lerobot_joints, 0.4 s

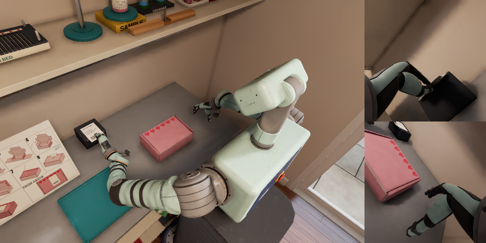R joints 11 47 -17 127 59 -92 56, 408 -249 133, 0 -1 -100, 98 21 0, 81, tips 12 -10 103, 18 87 105, 4 89 105. L joints 46 32 -74 52 -52 -64 164, 659 242 81, 88 3 -47, -47 -2 -88, 0, tips 13 -31 105, 14 -44 106, 5 -37 62. Torso joints 323. Base. Camera -92 491 1017, 44 -52 -73, -68 -73 10
{"right_j1.pos": 10.6, "right_j2.pos": 46.7, "right_j3.pos": -17.4, "right_j4.pos": 126.5, "right_j5.pos": 59.1, "right_j6.pos": -91.6, "right_j7.pos": 56.5, "right_grip.pos": 100, "right_thumb_x.pos": 12.3, "right_thumb_y.pos": -10.1, "right_thumb_z.pos": 102.9, "right_index_x.pos": 18.1, "right_index_y.pos": 87.4, "right_index_z.pos": 104.8, "right_middle_x.pos": 3.6, "right_middle_y.pos": 89.0, "right_middle_z.pos": 104.8, "left_j1.pos": 45.9, "left_j2.pos": 31.7, "left_j3.pos": -74.0, "left_j4.pos": 51.5, "left_j5.pos": -52.1, "left_j6.pos": -64.4, "left_j7.pos": 163.6, "left_grip.pos": 0, "left_thumb_x.pos": 12.5, "left_thumb_y.pos": -31.4, "left_thumb_z.pos": 104.9, "left_index_x.pos": 14.0, "left_index_y.pos": -44.2, "left_index_z.pos": 105.6, "left_middle_x.pos": 4.8, "left_middle_y.pos": -36.6, "left_middle_z.pos": 62.3, "t1.pos": 322.9, "forward.pos": 0.0, "left.pos": 0.0, "turn_left.pos": 0.0}

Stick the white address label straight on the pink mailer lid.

{"right_j1.pos": 10.6, "right_j2.pos": 46.7, "right_j3.pos": -17.4, "right_j4.pos": 126.5, "right_j5.pos": 59.1, "right_j6.pos": -91.6, "right_j7.pos": 56.5, "right_grip.pos": 100, "right_thumb_x.pos": 12.3, "right_thumb_y.pos": -10.1, "right_thumb_z.pos": 102.9, "right_index_x.pos": 18.1, "right_index_y.pos": 88.9, "right_index_z.pos": 104.2, "right_middle_x.pos": 3.6, "right_middle_y.pos": 89.2, "right_middle_z.pos": 104.8, "left_j1.pos": 45.9, "left_j2.pos": 32.1, "left_j3.pos": -73.8, "left_j4.pos": 52.5, "left_j5.pos": -51.8, "left_j6.pos": -64.4, "left_j7.pos": 162.9, "left_grip.pos": 0, "left_thumb_x.pos": 13.5, "left_thumb_y.pos": -39.7, "left_thumb_z.pos": 102.1, "left_index_x.pos": 15.9, "left_index_y.pos": -34.4, "left_index_z.pos": 102.7, "left_middle_x.pos": 4.8, "left_middle_y.pos": -36.6, "left_middle_z.pos": 59.3, "t1.pos": 322.8, "forward.pos": 0.0, "left.pos": 0.1, "turn_left.pos": 0.0}
